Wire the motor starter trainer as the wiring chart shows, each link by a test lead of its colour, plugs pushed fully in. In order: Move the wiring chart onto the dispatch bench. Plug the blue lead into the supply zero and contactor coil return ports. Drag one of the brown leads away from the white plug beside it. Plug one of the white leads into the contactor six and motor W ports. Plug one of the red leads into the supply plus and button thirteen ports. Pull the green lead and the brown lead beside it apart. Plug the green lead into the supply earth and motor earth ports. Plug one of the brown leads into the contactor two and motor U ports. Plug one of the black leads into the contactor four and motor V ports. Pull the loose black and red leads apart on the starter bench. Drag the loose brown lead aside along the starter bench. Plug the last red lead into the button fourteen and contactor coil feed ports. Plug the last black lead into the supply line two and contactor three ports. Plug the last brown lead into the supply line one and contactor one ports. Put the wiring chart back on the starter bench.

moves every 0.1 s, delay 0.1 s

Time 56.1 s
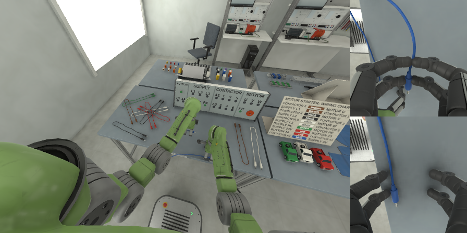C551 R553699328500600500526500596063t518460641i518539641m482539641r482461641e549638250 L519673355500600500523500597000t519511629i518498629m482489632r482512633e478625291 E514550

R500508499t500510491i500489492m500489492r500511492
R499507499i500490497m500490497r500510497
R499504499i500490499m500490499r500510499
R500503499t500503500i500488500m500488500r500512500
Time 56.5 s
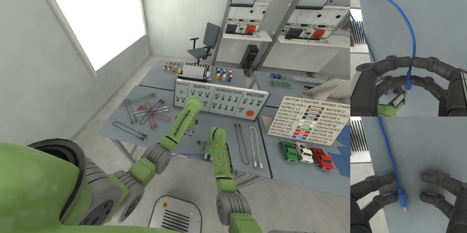C551 R553702327499600500527500596037t518472630i518525631m482525630r482475630e549639250 L519673355500600500523500597000t519511629i518498629m482489632r482512633e478625291 E514550

Rt500506500i500488500m500488500r500512500
Rt500510500i500493500m500493500r500510500
R500502499t500511500i500495500m500495500r500505500
Rt500510500i500497500m500501500r500499500
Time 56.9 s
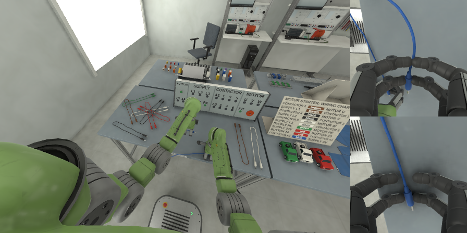C551 R553702328500600500527500596017t518480630i518513630m482514630r482487630e549639250 L519673355500600500523500597000t519511629i518498629m482489632r482512633e478625291 E514550

Rt500498500m500498499r500502499
Rt500501498i500492496m500490496r500510496
R500500498t500504496i500487493m500485493r500516493
R500495498t500508496i500487492m500484492r500516492
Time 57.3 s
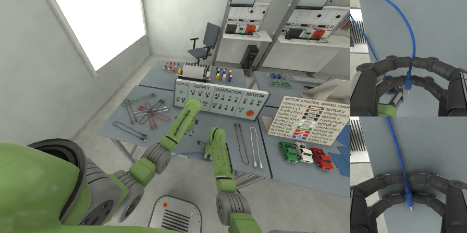C551 R553702328500600500527500596006t518485629i518507628m482512629r482488629e549639250 L519673355500600500523500597000t519511629i518498629m482489632r482512633e478625291 E514550

R500486499t500506498i500491496m500483492r500517492
R500472500
R503460500500496500500t500506498i500491496m500483491r500518491 L497494500500496500500
R510452501501487499500m500482491r500519490 L490483502502485499500r500478487
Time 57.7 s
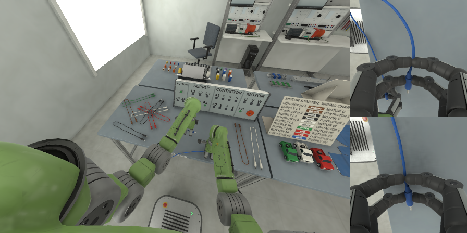C551 R553694327500600501526499597000t518488628i518503627m482511631r482489631e549638250 L519672354500600500523500597000t519510628i518499629m482489632r482512633e478625291 E514550

R517449502502476499500t500507497i500490495 L483472504503474498500
R523448503503468498500m500481490r500520489 L478464504504467498500
R527447504503463497500t500508496i500489494 L476462505503464498500m500520488
R528447505503461496500i500489493m500480489 L476461506503463497500i500511492
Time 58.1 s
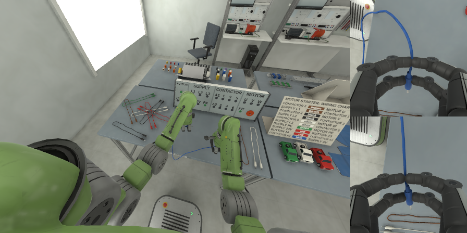C551 R561673329501600505490495599000t518488630i518503629m482511632r482489632e551631251 L512661357502600505484495599000t518510628i518499629m482489632r482512633e475622290 E514550

R529447505503461496500r500521488e508466508 L477461506503463496500e495488501
R529447505503462495500i500488493 L477461506503463496500
R529448504503462494500t500508495 L476461507503464496500
R528449504503462494500 L476462506502464495500
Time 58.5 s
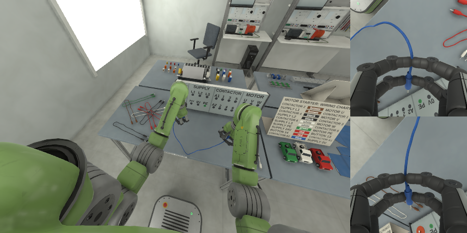C551 R573653332502599511438493579000t518488630i518503629m482511632r482489633e554619254 L503646360503599511436494577000t518510628i518499629m482489632r482512633e471617289 E514550

R528447504503462493500i500488492m500480488 L476460506502463494500
R528447504502462493500e514481519 L476461505502464494500
R524455503502468493500e514487518 L480467504502470494500e495485501
R513475503502482496500 L489482503501483497500
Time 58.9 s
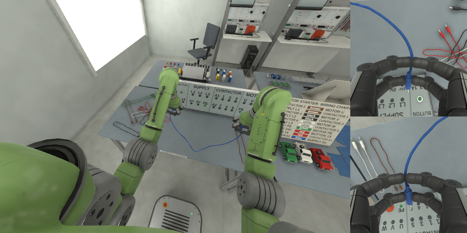C551 R585631334504598517406498535000t518488630i518503629m482511632r482489633e559607258 L493630363505598517406499534000t518510628i518499629m482490632r482512633e467606289 E514550

R504492500 L497494501
R500499499500499499500 L500499499
R500500498
hold
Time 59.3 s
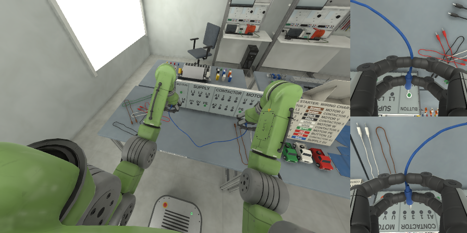C551 R587627334505598518403500525000t518488630i518503629m482511632r482489633e561605260 L491627363505598518403500525000t518510628i518499629m482490632r482512633e466604289 E514550

hold
R499499499
hold
L500500499
Rt500508495 L500500499
